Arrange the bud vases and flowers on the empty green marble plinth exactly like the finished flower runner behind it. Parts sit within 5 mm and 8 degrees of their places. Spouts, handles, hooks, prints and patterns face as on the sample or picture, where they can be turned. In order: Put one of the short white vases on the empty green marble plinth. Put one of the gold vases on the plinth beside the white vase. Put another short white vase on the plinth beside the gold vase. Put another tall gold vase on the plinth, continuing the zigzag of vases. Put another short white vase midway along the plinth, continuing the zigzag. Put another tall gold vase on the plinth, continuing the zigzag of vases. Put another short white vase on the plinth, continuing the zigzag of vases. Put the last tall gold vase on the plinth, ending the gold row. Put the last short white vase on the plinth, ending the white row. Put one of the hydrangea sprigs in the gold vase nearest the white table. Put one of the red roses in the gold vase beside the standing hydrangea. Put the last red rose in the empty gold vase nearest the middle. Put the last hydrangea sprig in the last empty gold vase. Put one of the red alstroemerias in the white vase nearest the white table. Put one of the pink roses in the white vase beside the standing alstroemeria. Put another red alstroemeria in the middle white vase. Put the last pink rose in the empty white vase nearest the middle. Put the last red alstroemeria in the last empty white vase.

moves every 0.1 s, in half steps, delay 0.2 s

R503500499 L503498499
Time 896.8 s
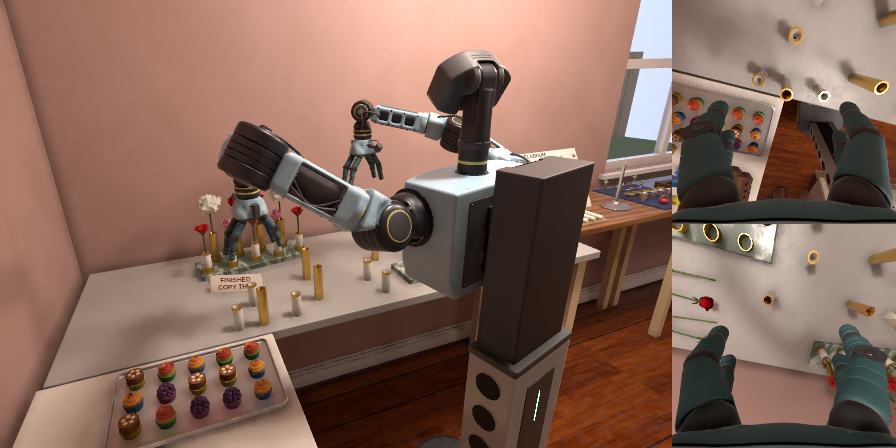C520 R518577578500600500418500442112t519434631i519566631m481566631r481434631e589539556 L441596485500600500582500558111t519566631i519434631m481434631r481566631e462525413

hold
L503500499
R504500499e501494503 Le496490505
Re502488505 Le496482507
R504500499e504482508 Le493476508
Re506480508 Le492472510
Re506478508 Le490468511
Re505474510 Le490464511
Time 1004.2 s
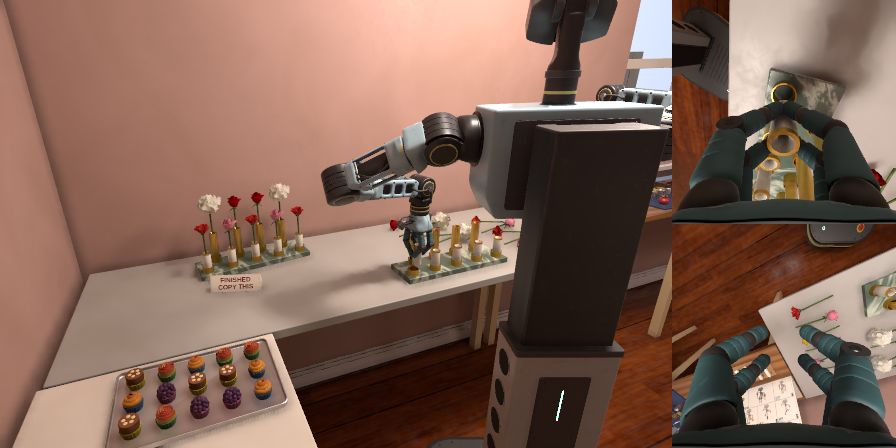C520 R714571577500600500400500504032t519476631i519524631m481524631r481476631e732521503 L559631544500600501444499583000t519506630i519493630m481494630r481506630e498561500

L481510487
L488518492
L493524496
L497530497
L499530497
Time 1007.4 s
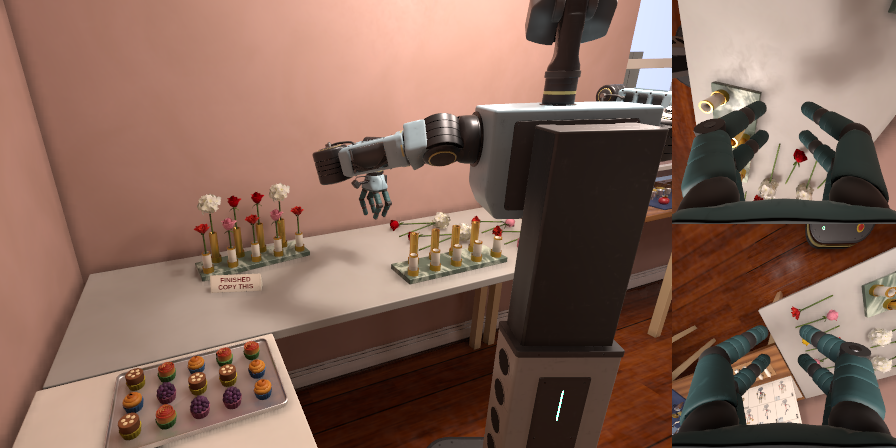C520 R714571577500600500400500504032t519476631i519524631m481524631r481476631e732521502 L522603577501600499444501583035t518525631i519474631m481474631r481526631e495548505

hold
L492496504
hold
hold
hold
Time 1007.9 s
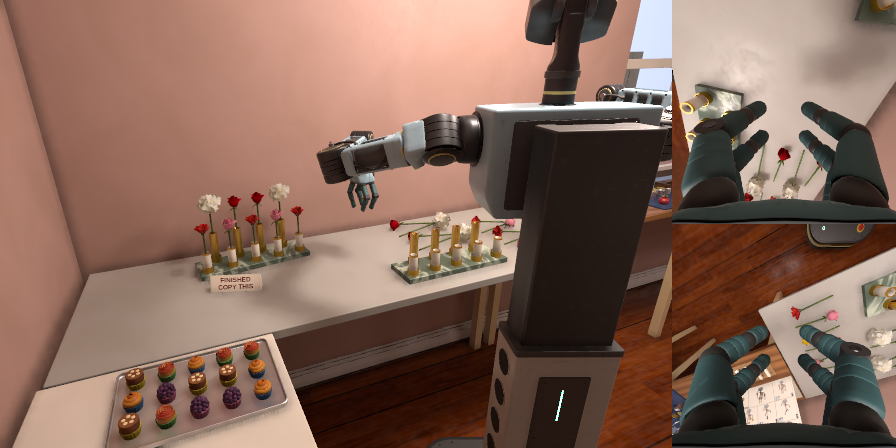C520 R714570577500600500400500504032t519476631i519524631m481524631r481476631e732521502 L517601581500600500444500583035t518525631i519474631m481475631r481526631e496548507

R499496497 L501496498
R499486497e499488504 L501486498e501486503
R499470497e499472504 L501470498e501470503
R501452498e499456504 L499452497e501454503
R501436496e499444504 L499436497e501444503
R501430496e497438503 L499430497e501440503
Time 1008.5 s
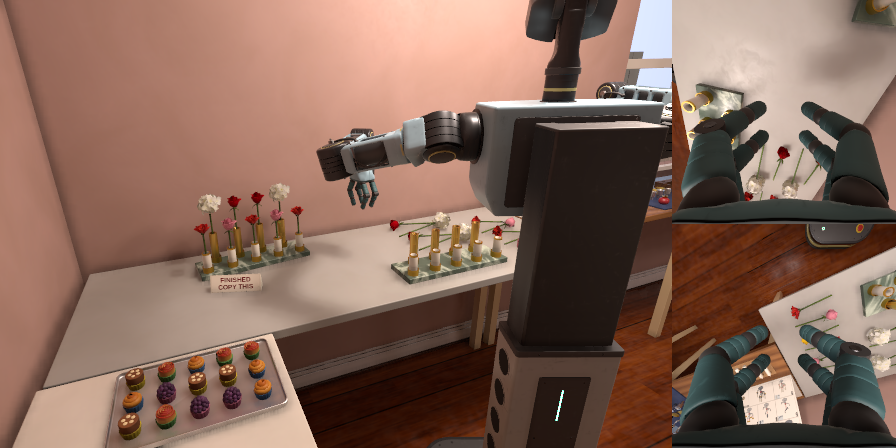C520 R714567577500600500400500504032t519476631i519524631m481524631r481476631e732518502 L517597581500600500444500583035t518525631i519474631m481475631r481526631e496545507

R499434497e497440503 L499434497e501442503
R499442497e498444506 L501444498e501446503
R499446497e499446504 L501446498e503448503
R501442498e499444504 L501442498e503446503
R501442498e499442504 L499440497e501444503
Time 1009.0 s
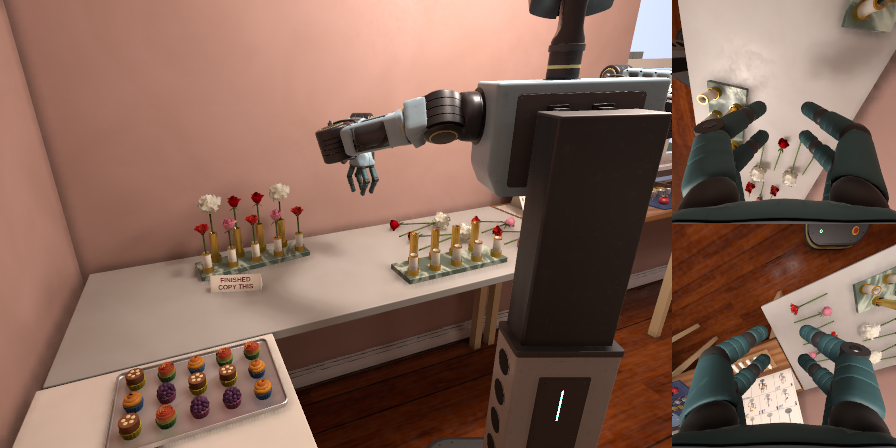C520 R714554577500600500400500504032t519476631i519524631m481524631r481476631e732506503 L517585581500600500444500583035t518525631i519474631m481475631r481526631e496533507

R501442496e499444504 L499442496e501444503
R499444496e499444504 L499444496e501446503
R499448496e499446504 L501448498e503448503
R499458497e499448504 L501458498e503450503
hold
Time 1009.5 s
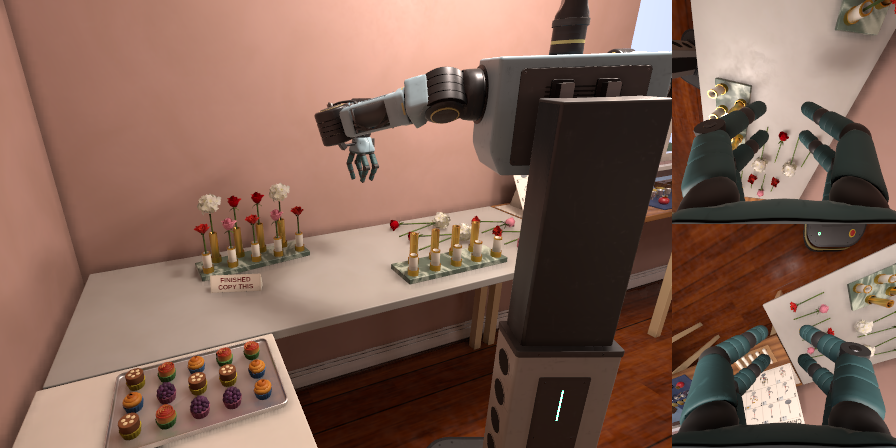C520 R714542577500600500400500504032t519476631i519524631m481524631r481476631e732495502 L517573581500600500444500583035t518525631i519474631m481475631r481526631e496522507

hold
hold
hold
hold
B502498505
B506496514
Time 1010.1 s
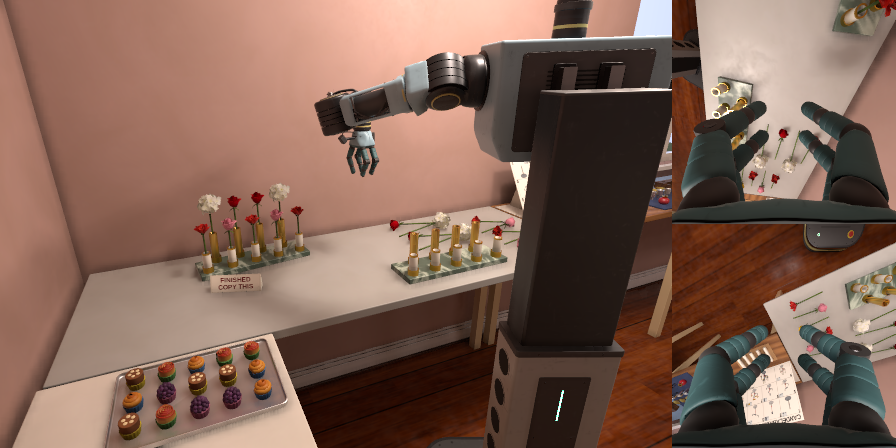C520 R714540577500600500400500504032t519476631i519524631m481524631r481476631e732491502 L517571581500600500444500583035t518525631i519474631m481475631r481526631e496518507

B512492526
B517489537
B522485547
B526483555
B529481563
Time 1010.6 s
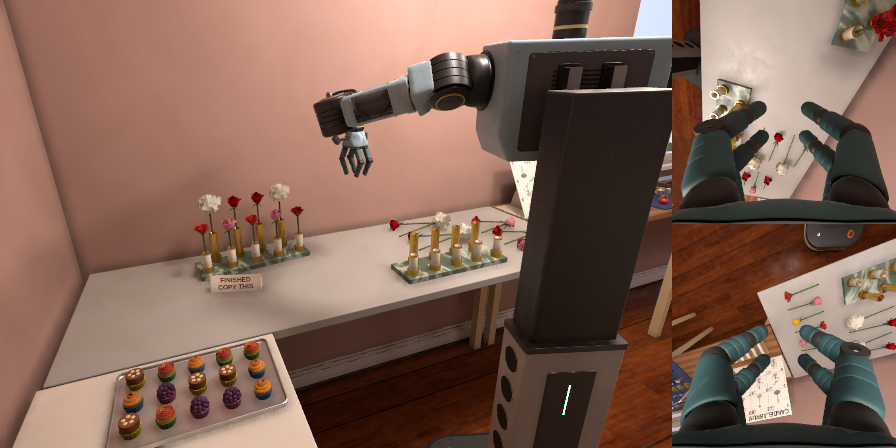C520 R703540597500600500400500491032t519476631i519524631m481524631r481476631e731491522 L508571577500600500434500575035t518525631i519474631m481475631r481526631e496518502

B532480570
B535478575
B536477578
B537477580
B537477581
